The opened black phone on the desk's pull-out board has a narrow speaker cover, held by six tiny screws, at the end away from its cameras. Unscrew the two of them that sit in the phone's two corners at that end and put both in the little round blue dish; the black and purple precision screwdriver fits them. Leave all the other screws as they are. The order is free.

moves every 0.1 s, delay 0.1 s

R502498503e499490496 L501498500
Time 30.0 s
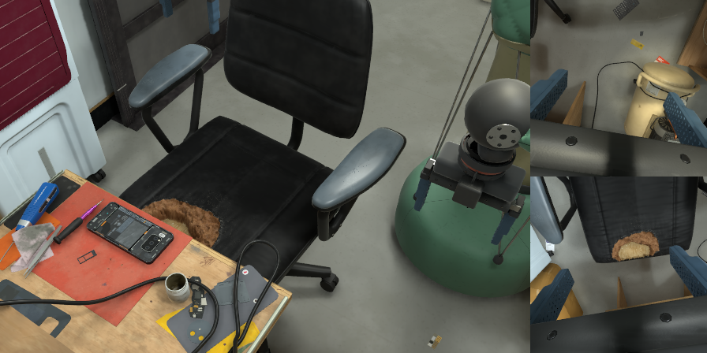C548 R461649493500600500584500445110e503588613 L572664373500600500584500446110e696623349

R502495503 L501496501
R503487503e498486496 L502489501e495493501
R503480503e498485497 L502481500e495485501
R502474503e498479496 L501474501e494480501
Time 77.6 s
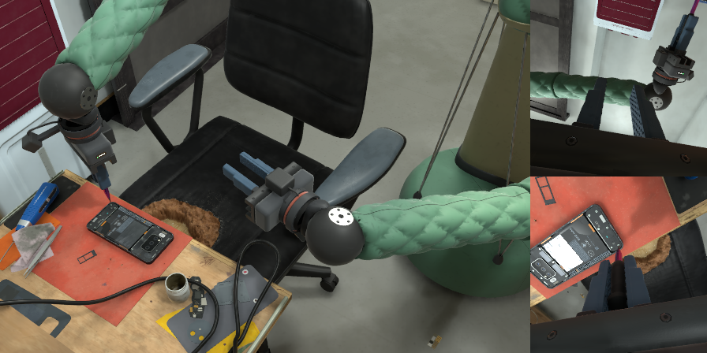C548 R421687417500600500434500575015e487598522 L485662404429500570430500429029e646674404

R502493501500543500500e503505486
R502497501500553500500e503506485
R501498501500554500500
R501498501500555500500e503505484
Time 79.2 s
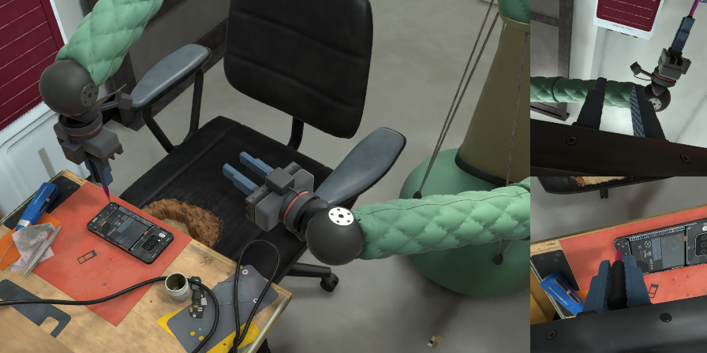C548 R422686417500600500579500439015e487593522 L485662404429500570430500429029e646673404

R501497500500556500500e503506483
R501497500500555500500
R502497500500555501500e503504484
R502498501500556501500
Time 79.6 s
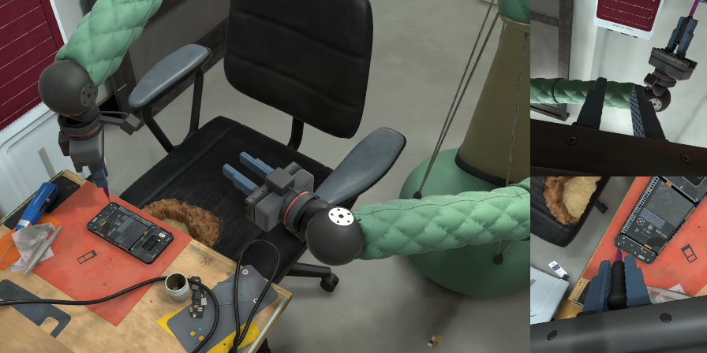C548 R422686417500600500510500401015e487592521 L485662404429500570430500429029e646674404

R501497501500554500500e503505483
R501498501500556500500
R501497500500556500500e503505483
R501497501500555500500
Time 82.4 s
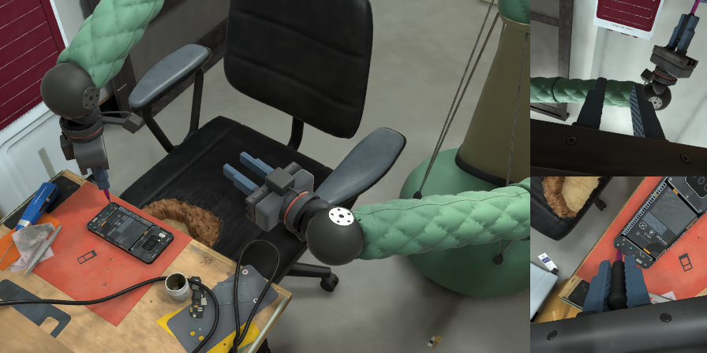C548 R422687417500600499550499414015e487594521 L485662404429500570430500429029e646674404

R501500502501445500500e504511486
R501500502501445500500
R501500501501443501500
R501500502500445501500e502513487
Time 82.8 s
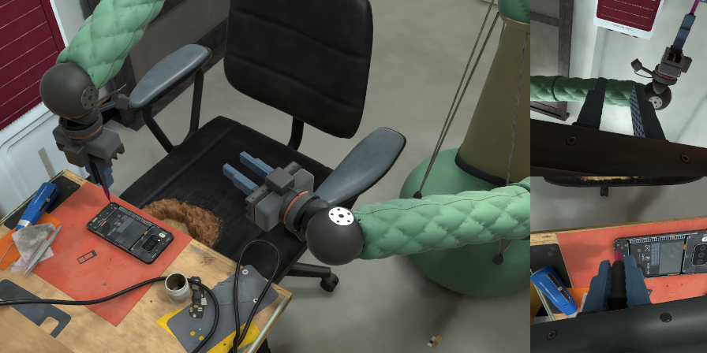C548 R422687417500600500595500468015e487595521 L485662404429500570430500429029e646674404

R501500502500445500500
R501500501500445500500e503511485
R501500501500443501500
R501500501500445501500e503509486
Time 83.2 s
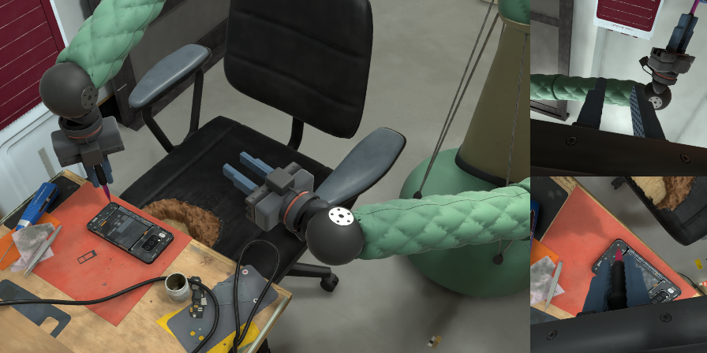C548 R421687417501600500588500547015e487596522 L485662404429500570430500429029e646674404

R501500501500445500500
R501500500500444500500
R501500500500445501500e503509485
R501500501500444501500
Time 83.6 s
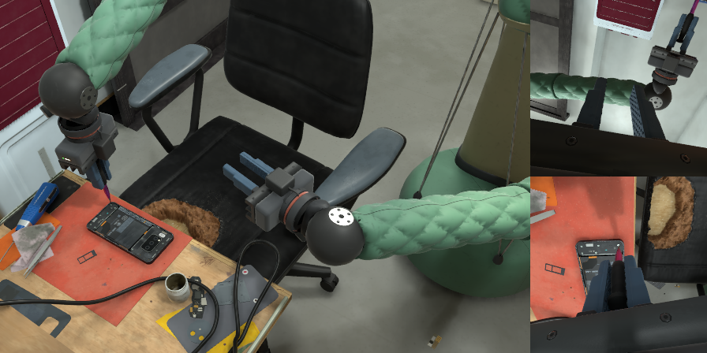C548 R421687417501600500527500596015e487598522 L485662404429500570430500429029e646674404

R501500501500445500500
R502500501500445500500e503510486
R502500501500449500500
R502500501500467500500
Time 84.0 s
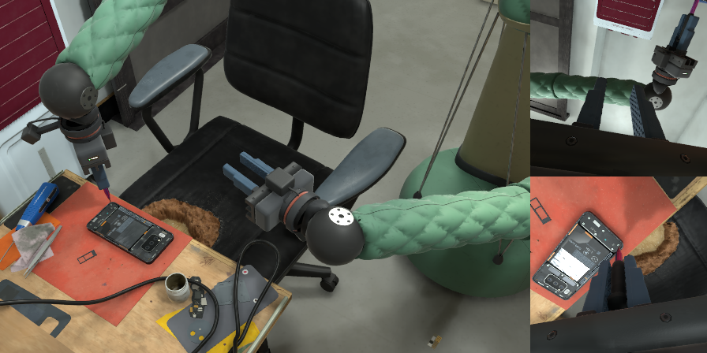C548 R421687417500600500449500586015e487598522 L485662404429500570430500429029e646674404

R501499501
R501496501500498500500
R501493501
R502488500
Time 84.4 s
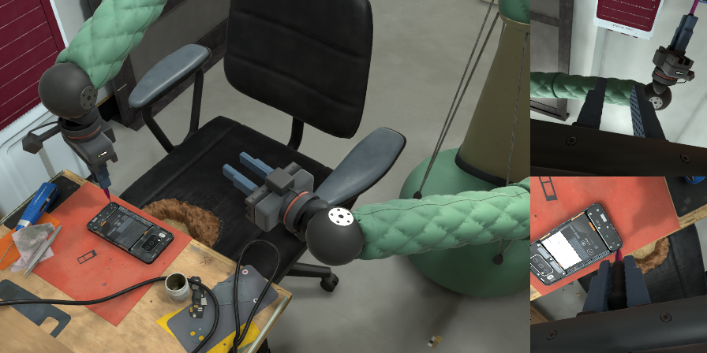C548 R421687417500600500433500574015e487598522 L485662404429500570430500429029e646674404

R502486500
R502489501
hold
hold
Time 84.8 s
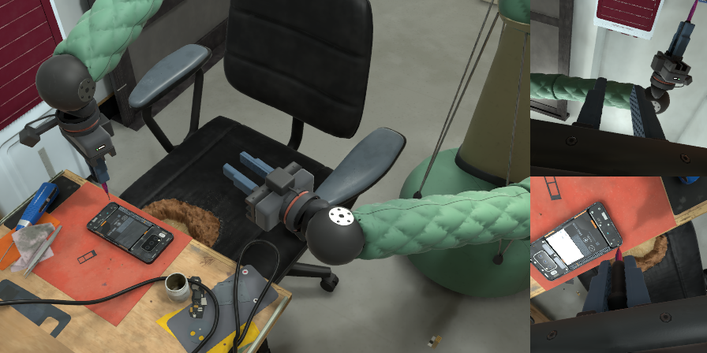C548 R421683417500600500433500574015e487597523 L485662404429500570430500429029e646674404

hold
hold
hold
R502493500
R502487498500501501500
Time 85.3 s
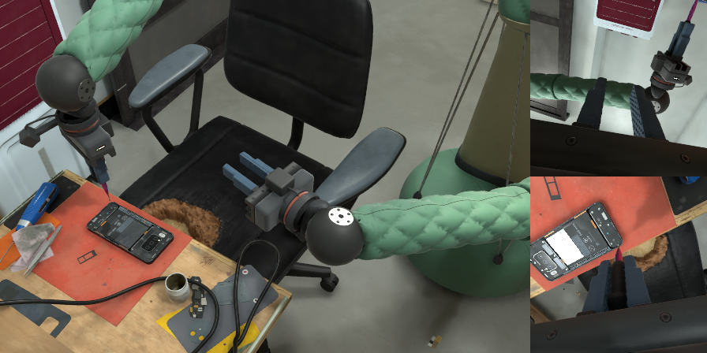C548 R421684417500600500433500575015e487597523 L485662404429500570430500429029e646674404

R504481490499504501500
R507478480497507501500e504498475
R511477468496511502500e506497469
R514479459495514503500e508498464
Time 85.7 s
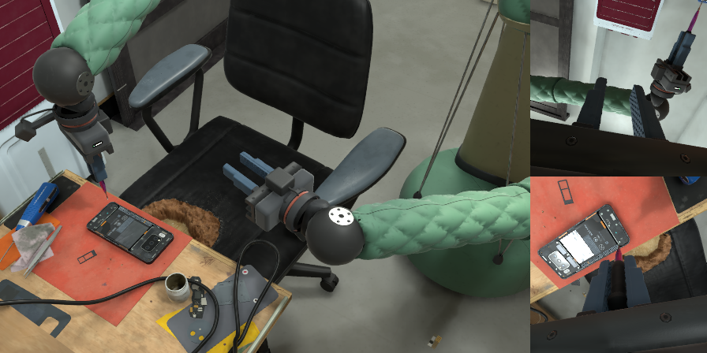C548 R422678412499600498438501578015e487595521 L485662404429500570430500429029e646674404

R517486455494515503500
R519489455493516503500
R521494457493516502500
R523496456493515502500e511507462
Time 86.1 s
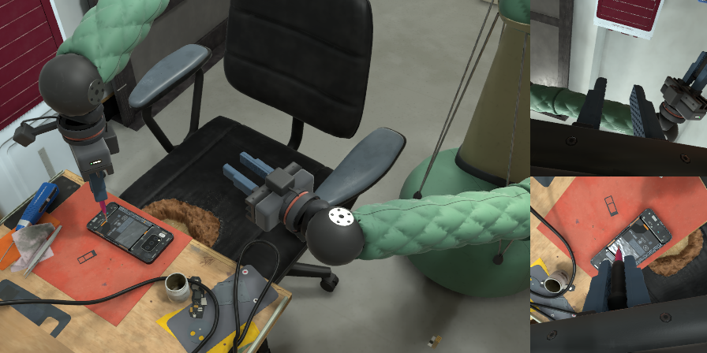C548 R429672394494599490456506590015e489592512 L485662404429500570430500429029e646674404

R525498454493516502500e513507460
R525497454493515502500e514509460
R525498454492515501500e515510460
R523499456492515501500
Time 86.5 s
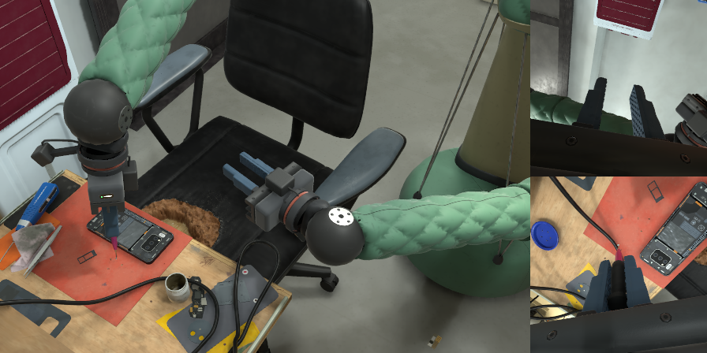C548 R440672372488598481480516597015e494592498 L485662404429500570430500429029e646674404

R520499457492515500500
R519501455492515500500
R509505457492515500500
R500510458491515500500e529523446
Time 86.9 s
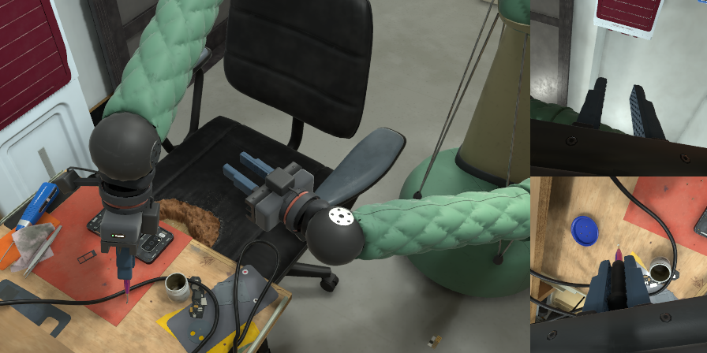C548 R447672356484595475499526597015e498594488 L485662404429500570430500429029e646674404

R490514462491514500500e534528442
R486516467492513500500e541533442
R490518479493511500500
R496514492495507500500
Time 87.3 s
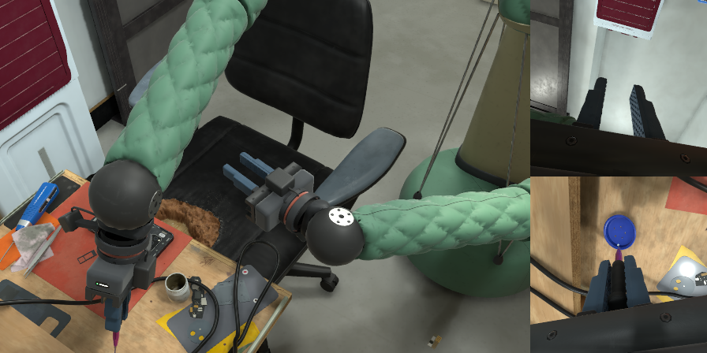C548 R443679338480592467520537591015e509602470 L485662404429500570430500429029e646674404

R500509502
R504503505499501501500
R504500505 L502498501
R503498502500500500500
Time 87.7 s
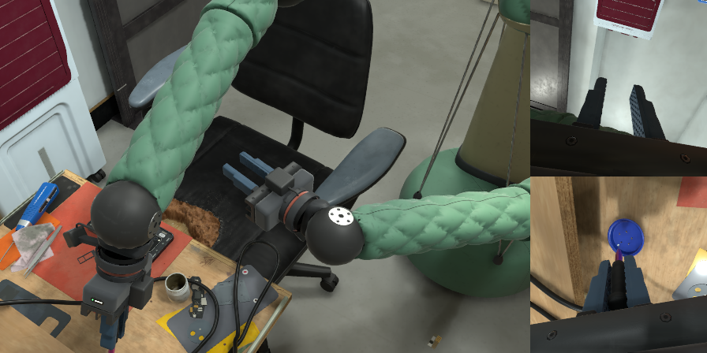C548 R442685336477591464526541588015e510606469 L485662404429500570430500429029e646674404

L501498500
hold
R502496502 L501498500
hold
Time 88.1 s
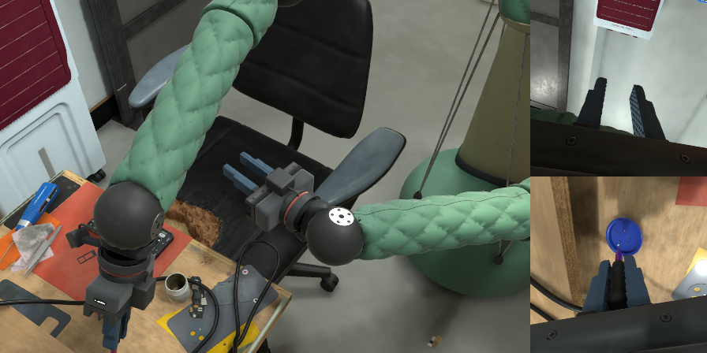C548 R442685336478591465526541588015e510606469 L485662404429500570430500429029e646674404

hold
hold
R500502504
R498506507 L502498500
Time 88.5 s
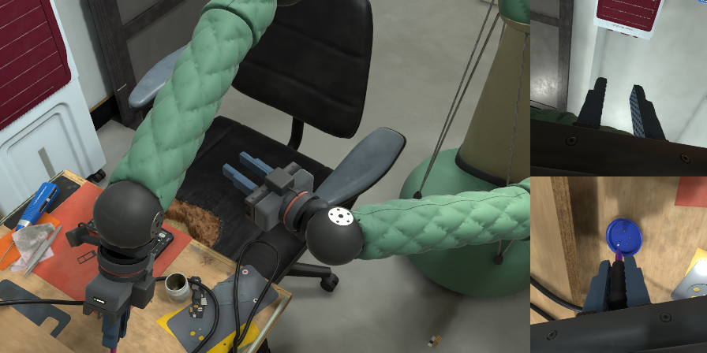C548 R442685337478591464526541588015e510606469 L485662404429500570430500429029e646674404

R498506506
R500502503
hold
R504497503
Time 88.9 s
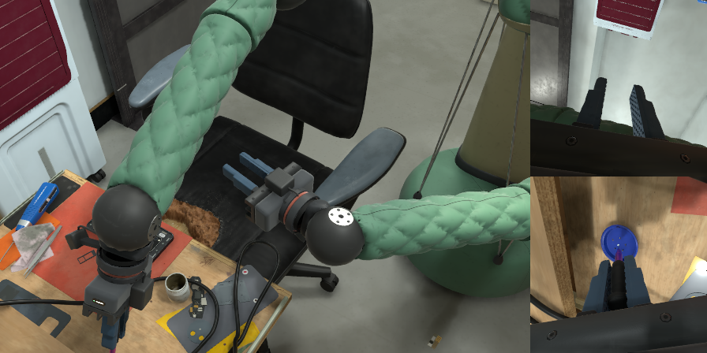C548 R441688338478591464526541588015e510608469 L485662404429500570430500429029e646674404

R508496509
R512497518
R514497522e490498518
R515496521e492496515 L501498501
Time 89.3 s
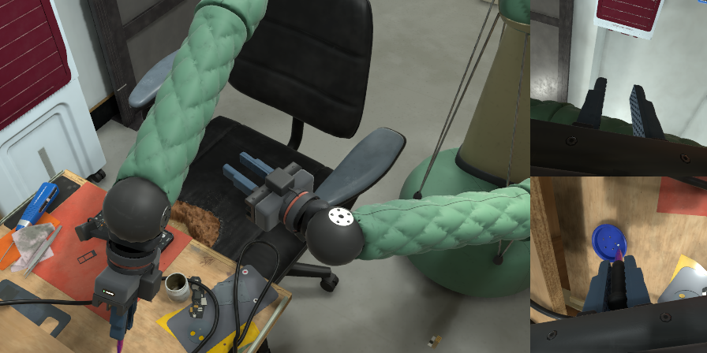C548 R444689343477591464526541588015e505606476 L485662404429500570430500429029e646674404

R511496512e499504501
R505496505e505509492 L502498500
R503490501
R502483501
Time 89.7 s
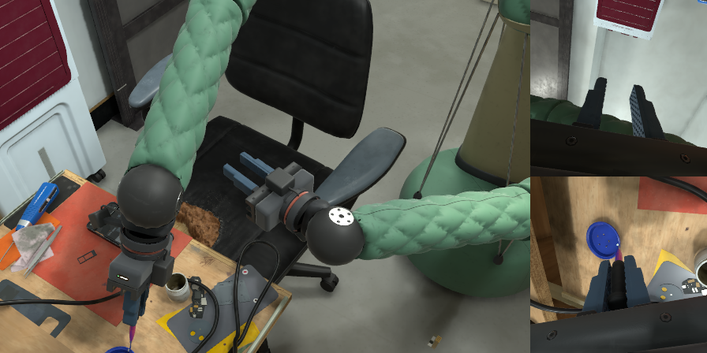C548 R447688347477591465526541588015e501603483 L485662404429500570430500429029e646674404

R502486502 L502498501
hold
R501497501
hold
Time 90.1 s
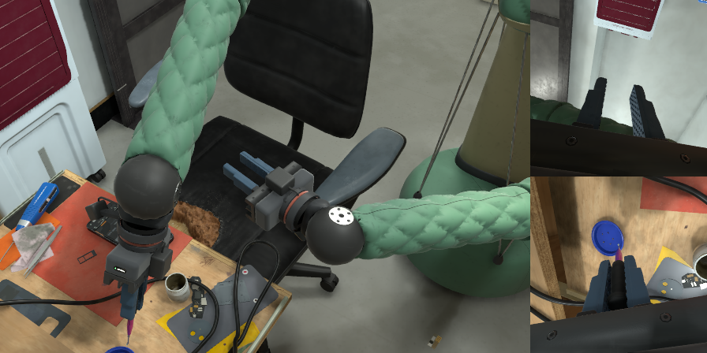C548 R447684347477591464526541588015e500600484 L485662405429500570430500429029e646674404

L501498500
hold
hold
hold
R499497498
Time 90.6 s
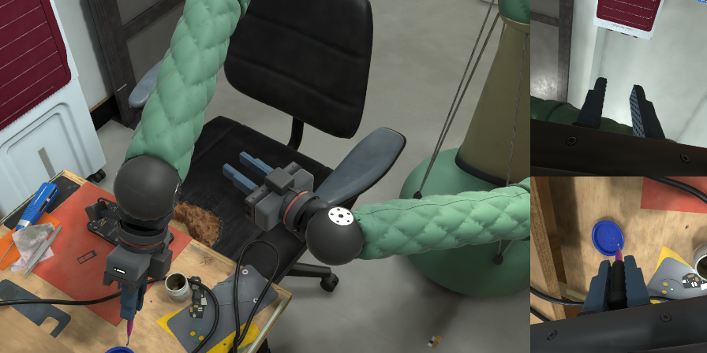C548 R447684347477591464526541588015e500600484 L485662404429500570430500429029e646674404

R497497493
R494496487
R492496485 L502498500
R495498489
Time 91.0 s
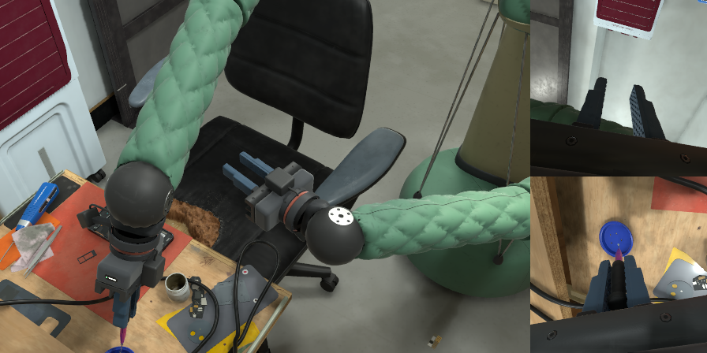C548 R444684343478591465526540588015e503602480 L485662404429500570430500429029e646674404

R499499495
R501499502
R503499504
R503498504
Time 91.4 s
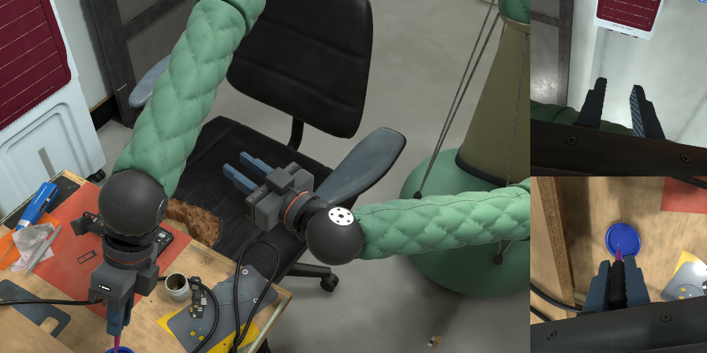C548 R443685342477591465526541588015e505604476 L485662404429500570430500429029e646674404

L501498500
R502497501
hold
hold
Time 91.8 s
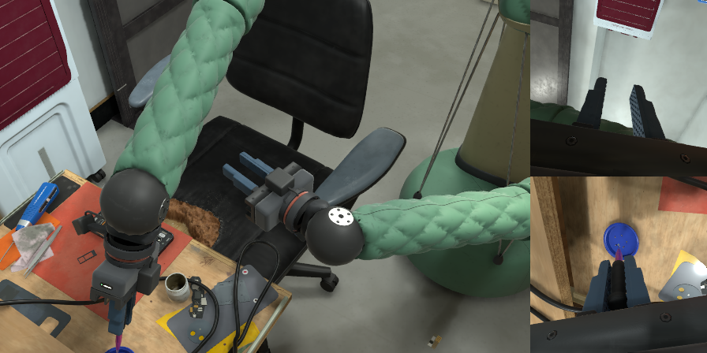C548 R444685342478591464526541588015e505604476 L485662404429500570430500429029e646674404

R501501501
R501505500
R501506499 L502498500
R501503500
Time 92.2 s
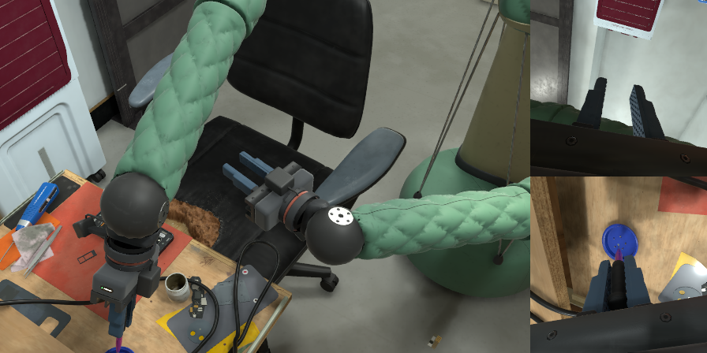C548 R443687341478591464526541588015e505605476 L485662404429500570430500429029e645674404

R502500500
R503497502
R508497509e503503498
R513497518
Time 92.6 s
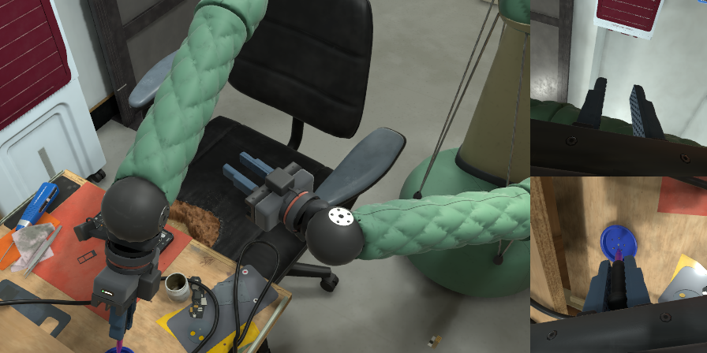C548 R443688342477591465526541588015e506606475 L485662404429500570430500429029e646674404

R514496523
R514497522 L501498501
R510497513
R506496504
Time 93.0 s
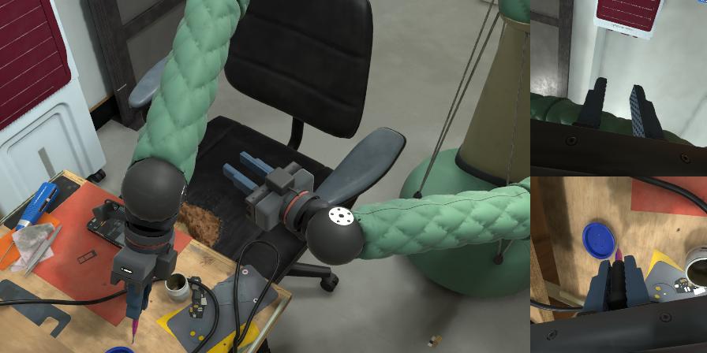C548 R449688350477591464525541588015e499602486 L485662405429500570430500429029e646674404

R503490501 L502498499
R502484501
R501486502
hold
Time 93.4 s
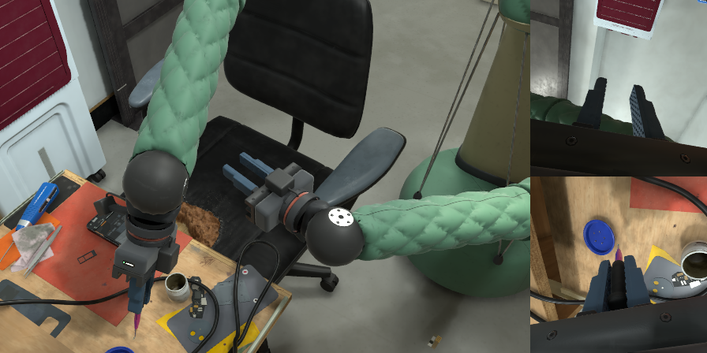C548 R449684350477591464526541588015e498600488 L485662404429500570430500429029e646674404

hold
hold
L502498500
R502497501 L502498501
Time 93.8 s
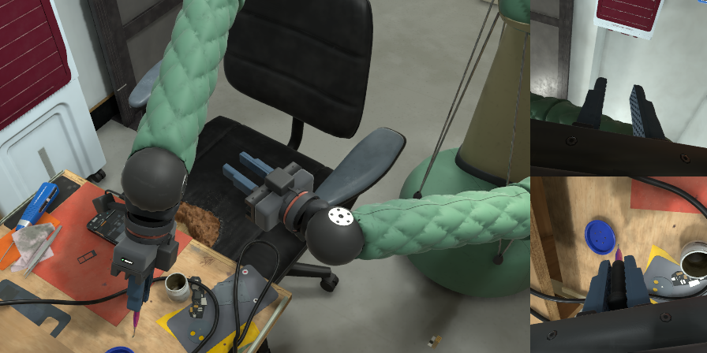C548 R449684351477591464526541588015e498600489 L485662404429500570430500429029e646674404

hold
hold
hold
L501498500
R501498500499503499500
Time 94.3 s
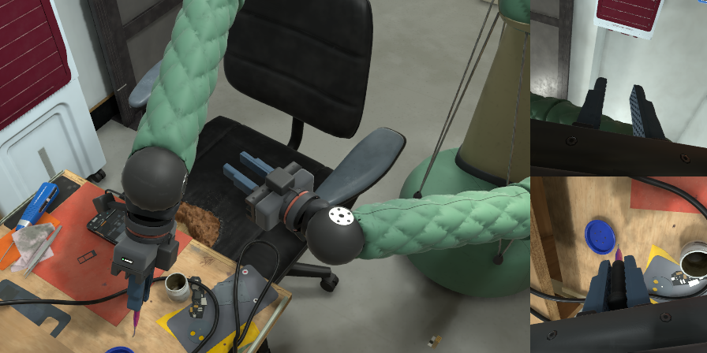C548 R449684351477591464526541588015e498599489 L485662404429500570430500429029e646674404

R501497499498509497500e508507486
R500497498496518493500
R499496496493528489500
R498498496490537486500e510511482
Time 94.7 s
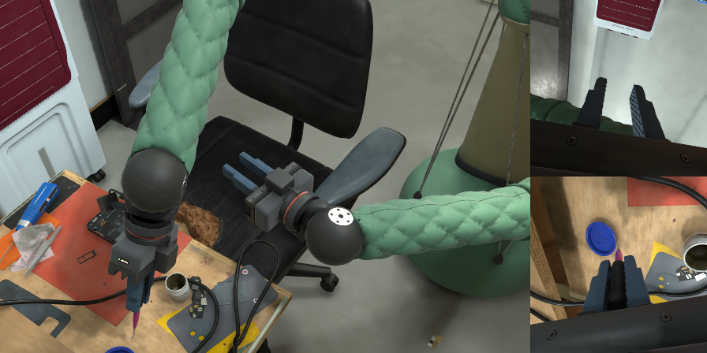C548 R449684350477591465539542582015e498599488 L485662404429500570430500429029e646674404

R498498495489543484500e511511479
R498496494489545483500e512513477
R499497493489546482500e514514479
R498496494488545483500e512512479
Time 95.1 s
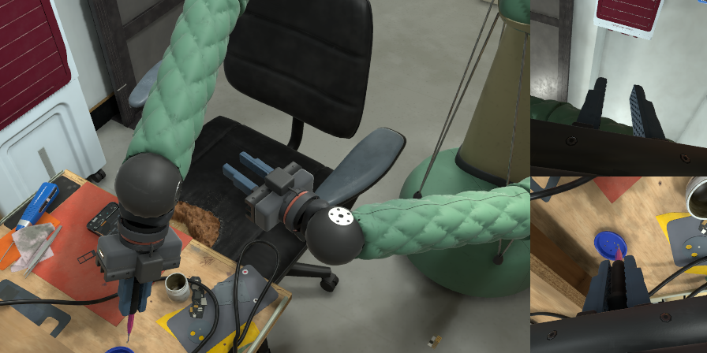C548 R447684348477591465586536537015e500600485 L485662405429500570430500429029e646674404

R498497495488546482500e513512479
R498498495489546482500
R498497494489544483500
R499497493489545483500
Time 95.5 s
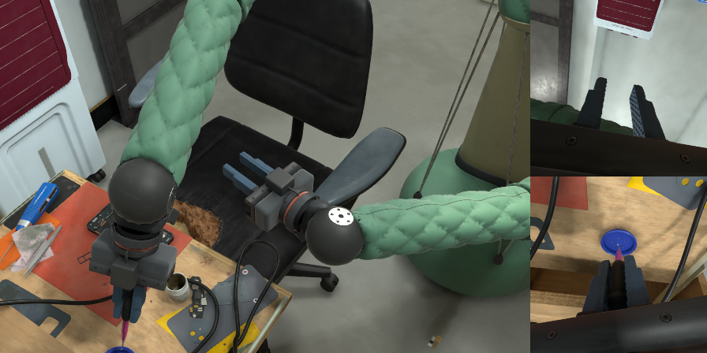C548 R445683344478591465592507461015e503602480 L485662404429500570430500429029e646674405

R498496494489544483500e516511476
R498496494488546483500
R497495494488546483500
R497497495489546482500
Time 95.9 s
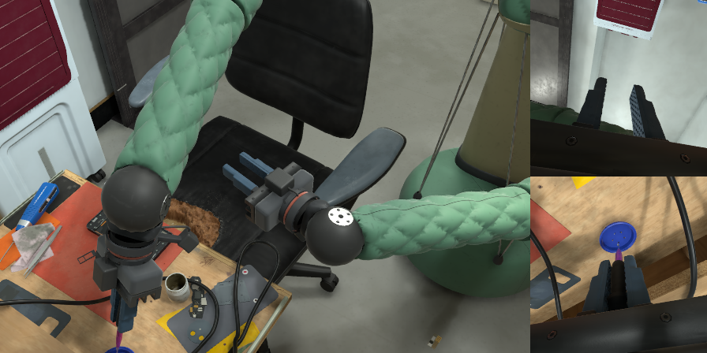C548 R444683342477591464555482418015e504602477 L485662404429500570430500429029e645674404

R498497495489544483500e519514472
R501498497490537486500e515510477
R503498502493527490500
R504500506496517494500
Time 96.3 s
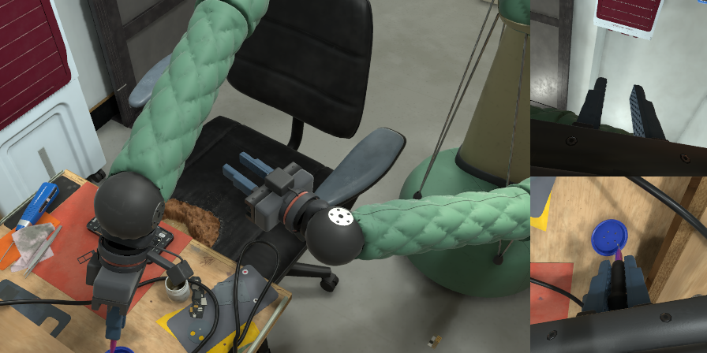C548 R443683339478591465490462408015e507603473 L485662404429500570430500429029e645674404

R505501507
R504500505499502500500
R504498502
R503497501500500500500
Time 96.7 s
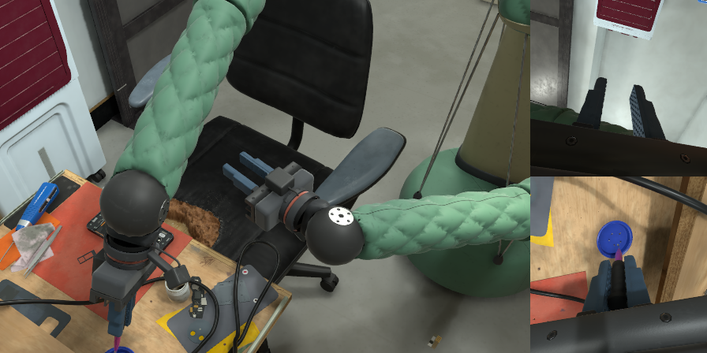C548 R444685341477591464474459413015e505603476 L485662404429500570430500429029e646674404

R502497501
hold
hold
hold
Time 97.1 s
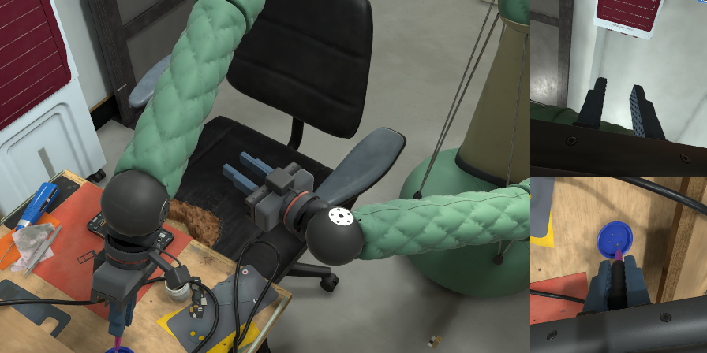C548 R444685341477591464474459412015e505603476 L485662404429500570430500429029e645674404

R503502500
R504506499
R503506499
R502502499
hold
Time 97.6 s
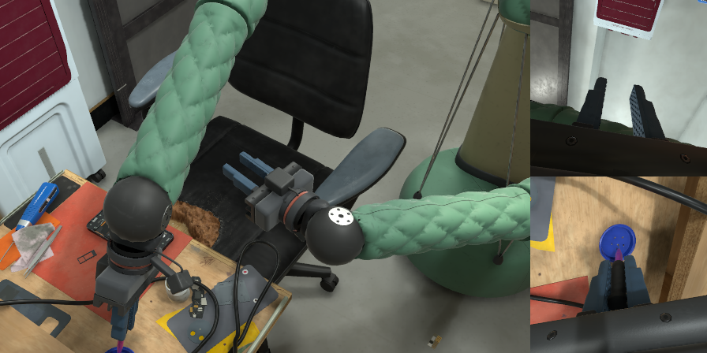C548 R444688341477591465474459412015e506605474 L485662404429500570430500429029e645674404

R503498502
R507497510
R513497518
R515496522
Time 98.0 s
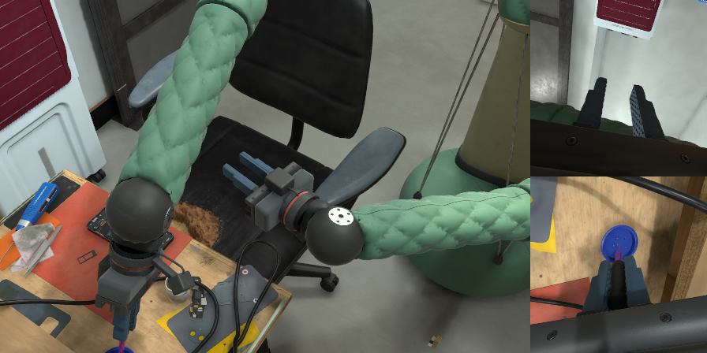C548 R445688342477591465474459412015e505604477 L485662404429500570430500429029e645674404

R515497521e493500513
R510497513
R504496505
R502490501
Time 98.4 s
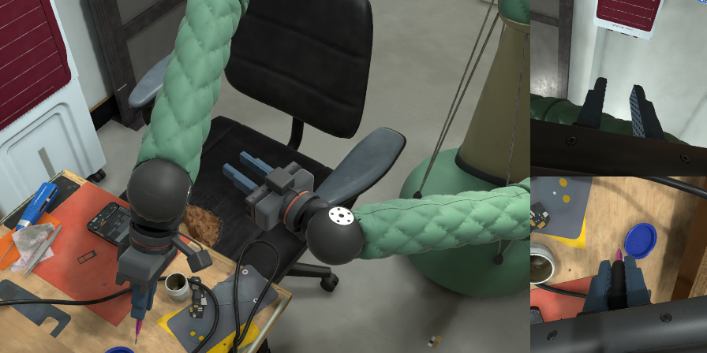C548 R450688350477591464475459412015e499600487 L485662404429500570430500429029e646674404

R502484501 L502498500
R502485502
hold
hold
